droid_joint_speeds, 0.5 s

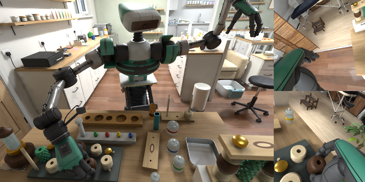R joints 77 52 -67 66 99 -57 -9, 641 -296 48, -11 29 -95, 94 33 -1, 43, tips 15 16 124, 24 74 125, 6 74 125, -10 40 66, -21 39 59. L joints 160 84 -92 103 88 -116 30, 342 448 431, 0 0 -100, -95 -30 0, 96, tips 15 12 123, 21 -106 124, 4 -106 125, -13 -107 122, -28 -104 102. Torso joints 238. Base. Camera 949 -157 530, -85 13 -51, 17 99 -2

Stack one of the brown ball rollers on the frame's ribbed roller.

[0.13, 0.05, -0.06, 0.11, 0.01, -0.05, 0.11, 0.73, 0.002, 0.025, -0.009, -0.001, -0.014, -0.004, 0.000, -0.012, -0.003, 0.000, -0.001, -0.009, -0.001, 0.000, -0.006, 0.01, 0.00, 0.00, -0.01, 0.00, -0.01, 0.00, 0.00, 0.000, 0.000, 0.000, 0.000, 0.000, 0.000, 0.000, 0.000, 0.000, 0.000, 0.000, 0.000, 0.000, 0.000, 0.000, -0.003, 0.000, 0.000, 0.000]
